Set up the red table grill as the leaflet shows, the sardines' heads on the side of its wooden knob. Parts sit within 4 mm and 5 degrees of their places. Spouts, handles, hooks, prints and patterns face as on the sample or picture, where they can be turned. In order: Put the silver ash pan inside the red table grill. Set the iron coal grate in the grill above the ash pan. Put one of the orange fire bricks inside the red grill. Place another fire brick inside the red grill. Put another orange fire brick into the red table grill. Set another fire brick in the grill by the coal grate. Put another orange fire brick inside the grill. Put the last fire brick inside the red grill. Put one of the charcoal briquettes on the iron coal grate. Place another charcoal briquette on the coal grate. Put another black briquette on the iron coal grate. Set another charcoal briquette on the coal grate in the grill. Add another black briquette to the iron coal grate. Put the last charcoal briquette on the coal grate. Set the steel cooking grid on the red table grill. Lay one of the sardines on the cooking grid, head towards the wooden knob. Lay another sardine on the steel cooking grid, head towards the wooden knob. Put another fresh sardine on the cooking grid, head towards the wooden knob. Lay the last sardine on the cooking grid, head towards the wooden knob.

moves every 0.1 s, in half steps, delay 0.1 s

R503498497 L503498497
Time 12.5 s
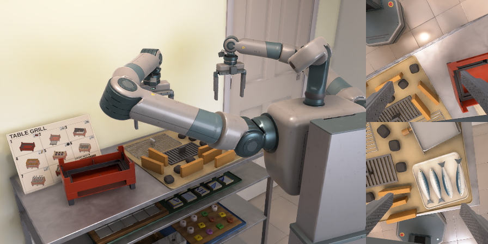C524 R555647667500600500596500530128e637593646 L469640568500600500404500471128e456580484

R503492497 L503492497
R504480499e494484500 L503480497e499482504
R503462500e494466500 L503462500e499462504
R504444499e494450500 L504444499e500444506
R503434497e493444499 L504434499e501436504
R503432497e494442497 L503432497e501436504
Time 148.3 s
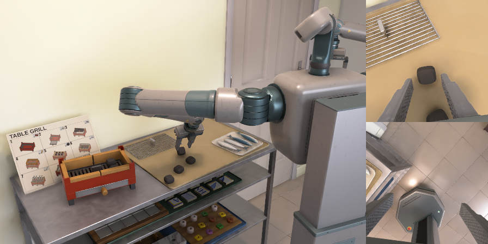C524 R665626648500600500593500464128e746579636 L496703641480584550593500538054e453610556

L489538523
L491528517
hold
L499504501501500501460
L501500499501500501460e501496507
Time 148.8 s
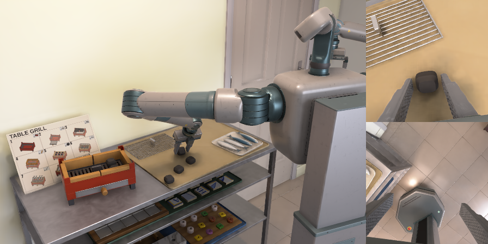C524 R665626649500600500593500464128e746579636 L494710645479584550592500539054e454613559

L501500499500500500460
L500500497500500500490
L500496497500500500490
L500480497500500500490
L497460497
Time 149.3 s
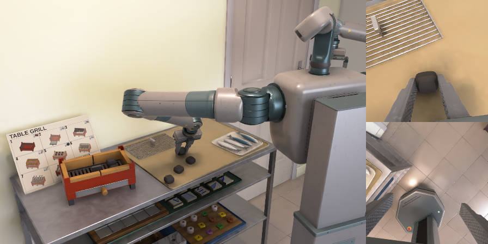C524 R665626649500600500593500464128e746579636 L495709645479584550592500539041e454612560

L486432489499500499500
L470416473497500497500e482446448
L444414449490500496500
L421424429482500493500
L404438415473498490500
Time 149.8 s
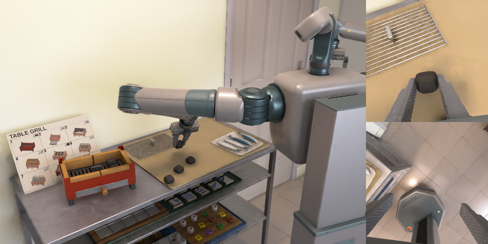C524 R665626649500600500593500464128e746579636 L486694638480587546592500539041e451602546

L398448409470498487500
L397456405469498486500e495478395
L397460405466498486500e497486409
L397464402465498484500e500494424
L397466402465498484500e503496441
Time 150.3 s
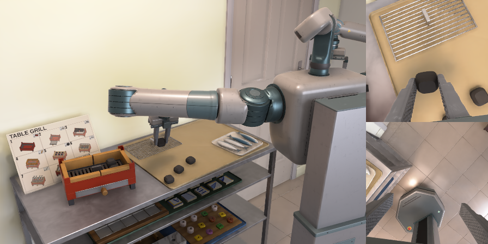C524 R665626648500600500593500464128e746579636 L464684619490596525592500540041e449598522

R501500499 L394470399465498484500
L394470399466498486500
L393470398465498487500
L394468399465498487500
L393468401465500487500
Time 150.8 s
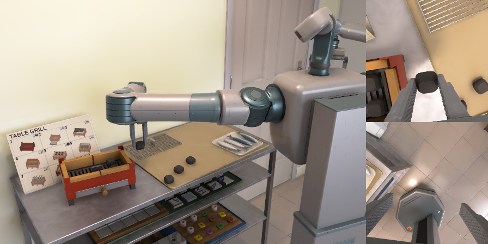C524 R665626649500600500593500464128e746579636 L444679600500600503591499541041e450599513

L393468401465500487500
L391468399463498486500
L393470398465498487500e496482544
L394486402466498489500e498484547
L403512411472500491500e497492554
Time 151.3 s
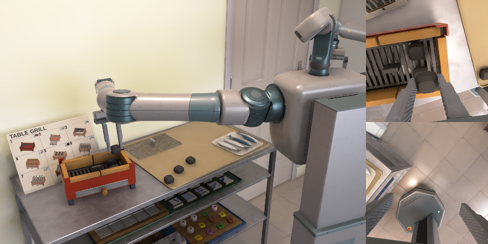C524 R665626649500600500593500464128e746579636 L421673579512597479591498542041e449597518

L427556432479500496500e496508555
L455590457e497524542
L479600479e497532534
L493588490497500503500e499530527
L500562497e499524521
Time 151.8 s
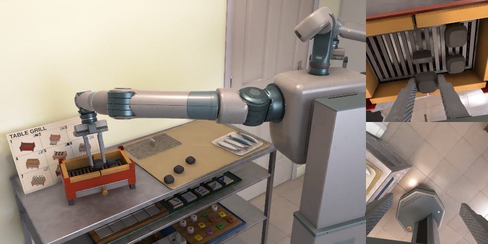C524 R665626649501600500593499464128e746579636 L408689568516593468591499542041e449601526

L501538499
L504520499
hold
hold
L501502499
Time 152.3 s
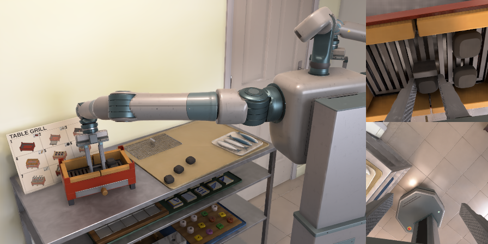C524 R665626648500600500593500464128e746579636 L409694568515593468590500543041e449603527

hold
hold
L501502499500500500510
L501502499500500500509
hold
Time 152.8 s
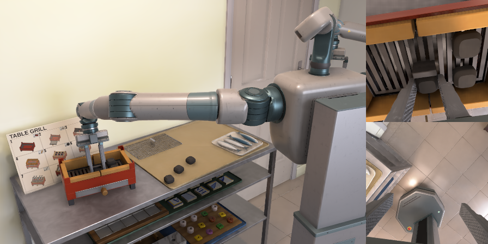C524 R665626649500600500593500464128e746579636 L409694568516593467590500543051e449603528

hold
L503484497
L503462497
L508432503501500501500
L520404509
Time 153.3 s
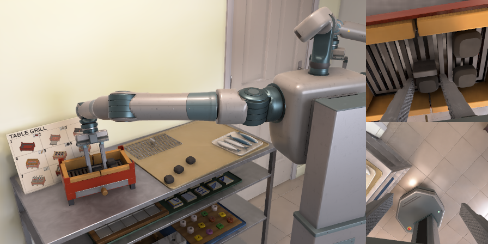C524 R665626649501600500593499464128e746579636 L408691568516593468590500543050e449602526

L545396523506496503500
L579410543508494503500
L609442558510490504500
L629478570511488506500
L636506574513488507500e501496493
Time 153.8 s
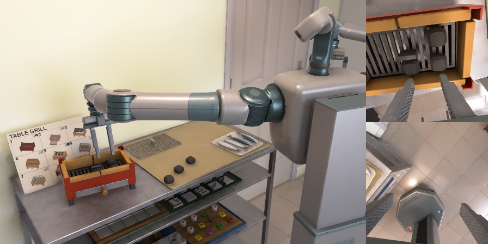C524 R665626648501600500593499464128e746579636 L422674576514595473589500546050e449599518

L640524575514488506500e500496503
L640530575514486506500e499496518
L640532575514486506500e499494530
L640534575514486506500
L638534577514486506500
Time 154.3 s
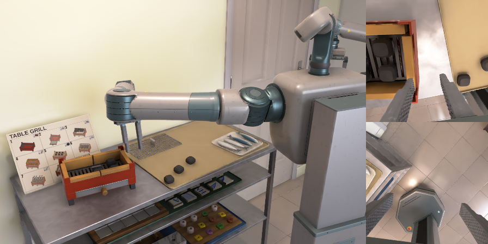C524 R665626649501600500593499464128e746579636 L450679592509598483584501554050e449598521

L638536574514486506503
L637536575513488507500
L637538575514488509500e505490596
L637540575514488509500e510490609
L634542572513488507500e517494619
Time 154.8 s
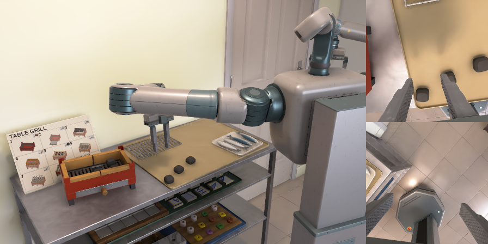C524 R665626649501600500593499464128e746579636 L479687609504600493579501562053e450596538

L631546570511488506500e525504630
L617550561510492504500e528510622
L597550550
L566548533
L535540516
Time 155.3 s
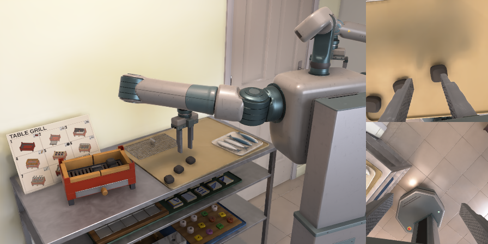C524 R665626649500600500593500464128e746579636 L504698623500600500575500567053e455598562

L513528504
hold
hold
L500500497
hold
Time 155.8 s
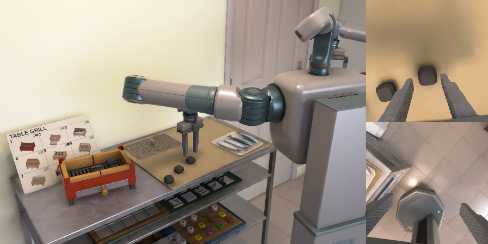C524 R665626649500600500593500464128e746579636 L506702624500600500575500567053e456600564

hold
L501512499500498500500
L501526499
L501540499
L501544499
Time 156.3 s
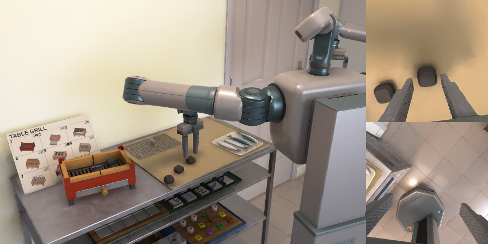C524 R665626649500600500593500464128e746579636 L506706624500600500574500567053e456602565

L500538500
L501530499
hold
L500506497500500500460
L500500497500500500460
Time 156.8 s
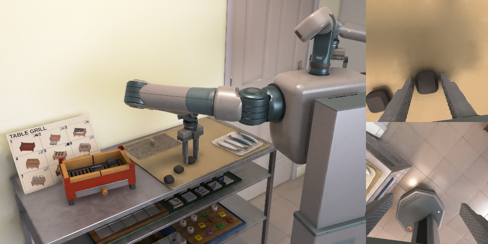C524 R665626649500600500593500464128e746579636 L506712624500600500574500567041e456606566

L500500497500500500460
hold
L500496497
L499482499
Re497500503 L494462497e497476492
L475440489e489466469
L448426476500502500500e480460441
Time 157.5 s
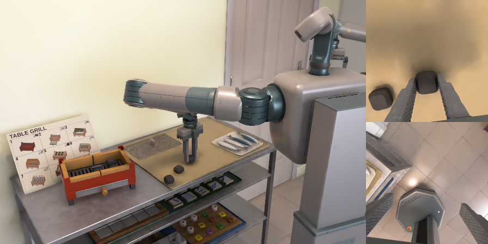C524 R665626649500600500593500464128e746579636 L505707623500600500574500567041e456603564

L415422463500506500500e472464407
L390426454500508500500e472472390
L376434449500510500500e475482381
L369442447499510501500
L367448446499512501500
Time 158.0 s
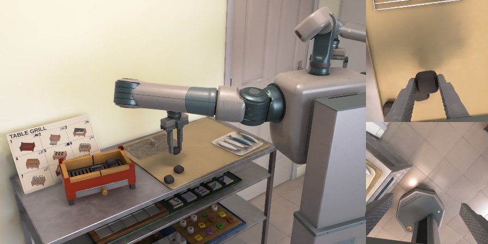C524 R665626649500600500593500464128e746579636 L483692614501600500578499563041e450597540

L364452446499512501500
L364456443500512500500
L363458445501512501500
L363460445500512503500
L363460445500512503500
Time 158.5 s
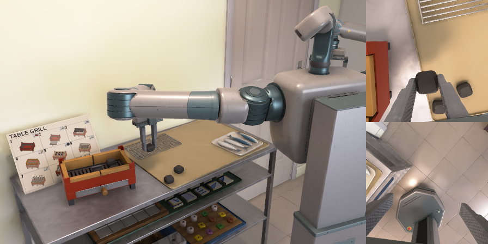C524 R665626648500600500593500464128e746579636 L450682602500600501583499555041e449599519

L363460445499512501500
L363460445499512501500
L363462445499512501500
L363466445500512503500
L363484445500512503500
